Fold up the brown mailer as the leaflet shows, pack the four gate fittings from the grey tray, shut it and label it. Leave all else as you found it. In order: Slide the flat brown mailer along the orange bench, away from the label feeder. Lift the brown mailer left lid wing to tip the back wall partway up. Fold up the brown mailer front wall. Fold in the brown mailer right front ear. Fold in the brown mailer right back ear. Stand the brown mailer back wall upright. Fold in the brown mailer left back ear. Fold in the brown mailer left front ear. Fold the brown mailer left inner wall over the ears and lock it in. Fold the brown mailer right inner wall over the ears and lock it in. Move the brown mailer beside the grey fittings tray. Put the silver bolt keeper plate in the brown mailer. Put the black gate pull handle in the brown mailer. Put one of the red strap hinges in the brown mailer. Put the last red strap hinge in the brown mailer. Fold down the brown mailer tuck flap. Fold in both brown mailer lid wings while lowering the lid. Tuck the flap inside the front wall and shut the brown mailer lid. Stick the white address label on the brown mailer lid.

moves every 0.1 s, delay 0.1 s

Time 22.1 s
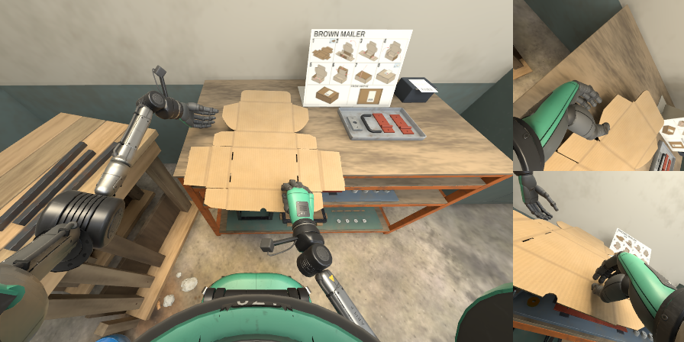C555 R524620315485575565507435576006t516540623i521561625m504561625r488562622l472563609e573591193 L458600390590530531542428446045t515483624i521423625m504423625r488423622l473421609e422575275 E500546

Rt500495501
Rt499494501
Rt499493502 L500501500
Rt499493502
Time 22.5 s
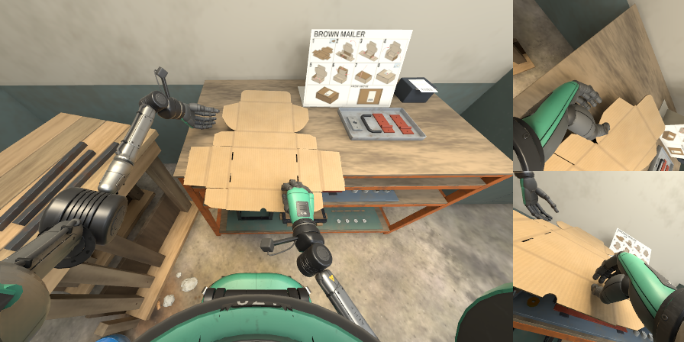C555 R524620315485575565507435576009t516537623i521561625m504561625r488562622l472563609e573591193 L458601391590530532543426448045t515483624i521423625m504423625r488423622l473421609e424574277 E500546

Rt499494501
Rt499494501
hold
R501501500t500496501 L500499499
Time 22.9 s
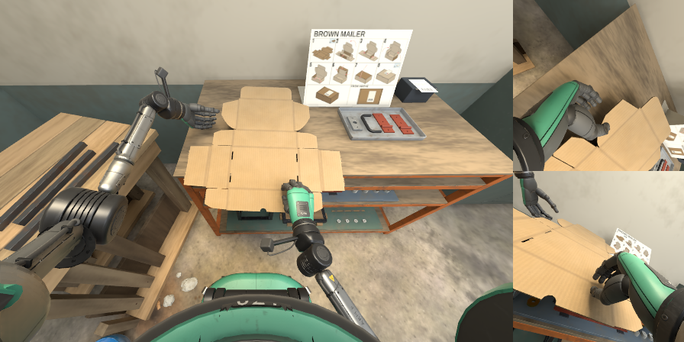C555 R524620315485575565507435576014t515532624i521561625m504561625r488562622l472563609e573591193 L458601391590530532543426448045t515483624i521423625m504423625r488423622l473421609e424574277 E500546

hold
hold
L500500499
Rt500499500
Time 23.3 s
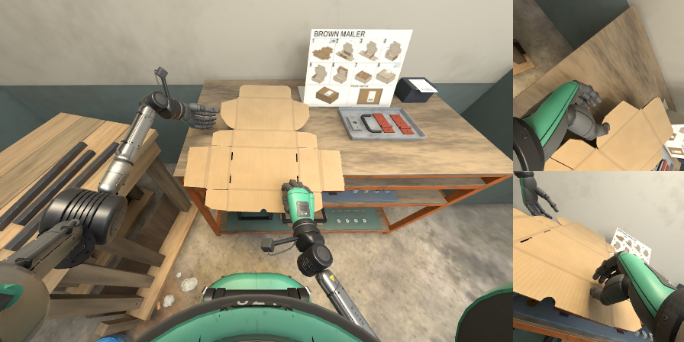C555 R524621315485575565507435576015t515531625i521561625m504561625r488562622l472563609e573591193 L458601391590530532543427448045t515483624i521423625m504423625r488423622l473421609e423575276 E500546

hold
Rt500500501 L509501500499499500500
L526503499498498499500
L538504501498498499500
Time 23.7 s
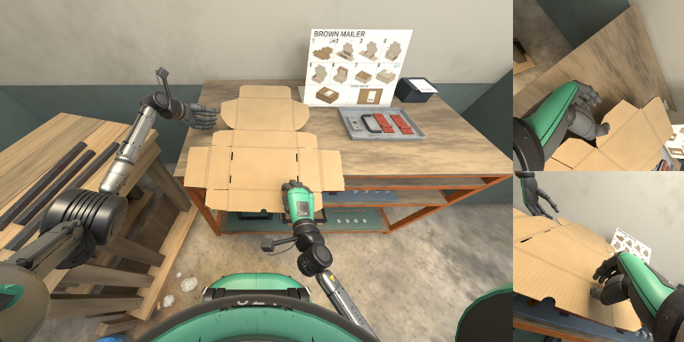C555 R524621315485575565507435576015t515531625i521561625m504561625r488562622l472563609e573591193 L460601391590530533544426449045t515483624i521423625m504423625r488423622l473421609e424575276 E500546

Rt501500500 L538502506
Rt501500499 L528500508
Rt500501499 L516499506
R499498501 L506500502
